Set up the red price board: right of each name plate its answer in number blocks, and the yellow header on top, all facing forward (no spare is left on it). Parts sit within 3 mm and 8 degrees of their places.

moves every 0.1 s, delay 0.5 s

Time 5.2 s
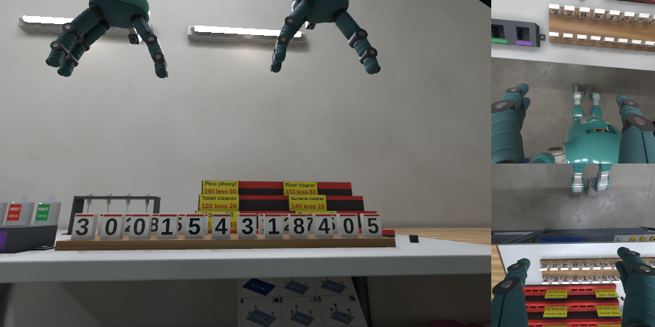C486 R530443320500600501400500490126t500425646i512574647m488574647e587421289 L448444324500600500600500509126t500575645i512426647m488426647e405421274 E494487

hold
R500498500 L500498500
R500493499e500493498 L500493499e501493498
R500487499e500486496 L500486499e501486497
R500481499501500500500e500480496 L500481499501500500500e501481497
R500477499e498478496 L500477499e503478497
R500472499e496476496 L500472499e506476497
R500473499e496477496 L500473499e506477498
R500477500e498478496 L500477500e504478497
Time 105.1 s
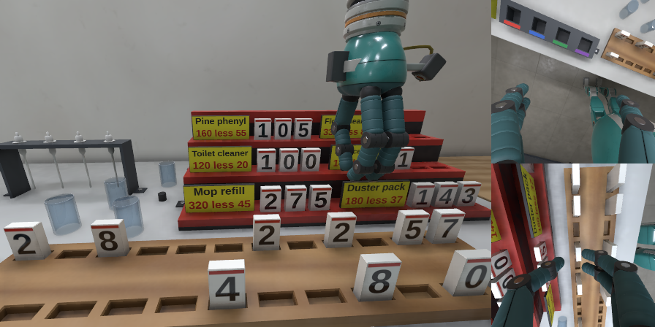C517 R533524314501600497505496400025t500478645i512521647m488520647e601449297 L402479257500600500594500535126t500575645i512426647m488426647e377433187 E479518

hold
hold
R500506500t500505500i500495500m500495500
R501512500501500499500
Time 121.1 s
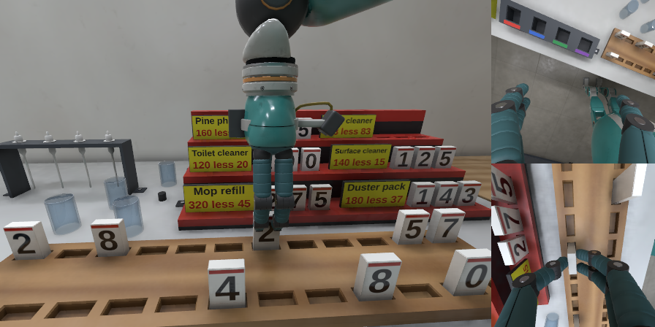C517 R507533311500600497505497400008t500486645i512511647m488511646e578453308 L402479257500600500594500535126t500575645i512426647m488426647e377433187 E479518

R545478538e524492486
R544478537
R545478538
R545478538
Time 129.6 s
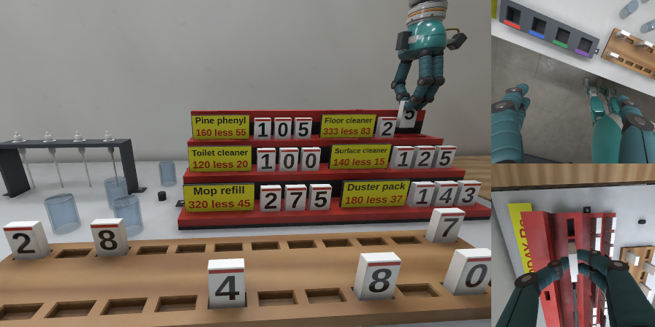C517 R587504369500600497505497400007t500488645i512512647m488512646e601450298 L402479257500600500594500535126t500575645i512426647m488426647e377433187 E479518

R500511501498504500500
R500512501
R500509500
R500508500
R500508500
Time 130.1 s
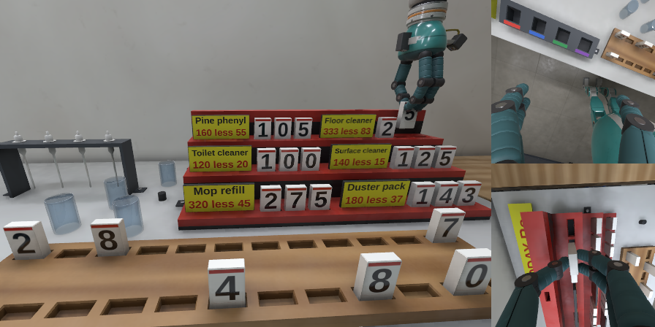C517 R587504369500600497505497400007t500488645i512512647m488512646e601451298 L402479257500600500594500535126t500575645i512426647m488426647e377433187 E479518

R500508500
R500507500
hold
hold
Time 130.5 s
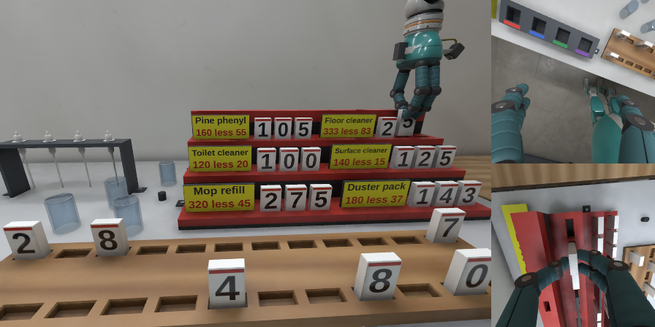C517 R587509369500600495502495400007t500488645i512512647m488512646e600453299 L402479257500600500594500535126t500575645i512426647m488426647e377433187 E479518

hold
R500503501t500509496i500492497m500493497
R500504501t500503499i500497499m500497499
R500504500t500499500i500501500m500501500
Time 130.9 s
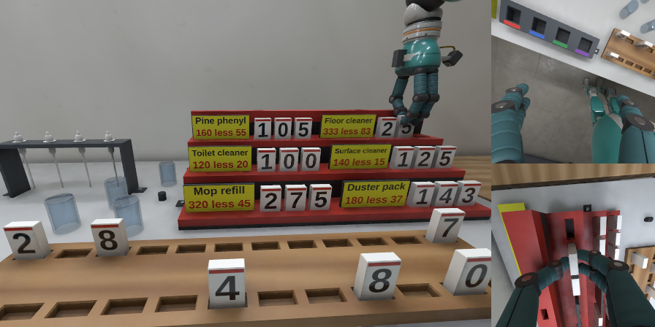C517 R587511369500600495502495400007t500488645i512512647m488513646e601453299 L402479257500600500594500535126t500575645i512426647m488426647e377433188 E479518

R501503500t500497500i500502500m500502500
R501499500t500496500i500502500m500503500
R500493498t500494500i500503499m500503499
R497483493t500490501i500506500m500506500
R493477484i500505500m500504500
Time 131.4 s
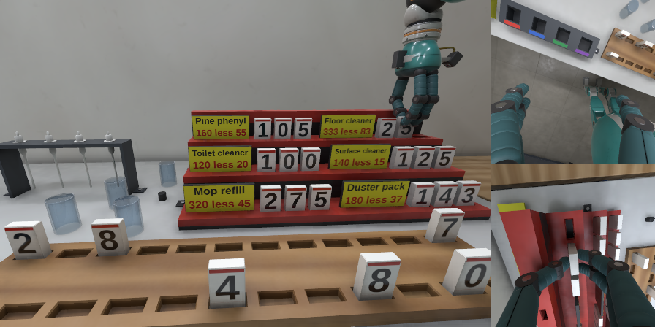C517 R587512369500600496502496400008t500488645i512513647m488514647e601453299 L402479257500600500594500535126t500575645i512426647m488426647e377433188 E479518

R488484468t500496500
R483496455t500499500
R480505447500499501500
R477509443
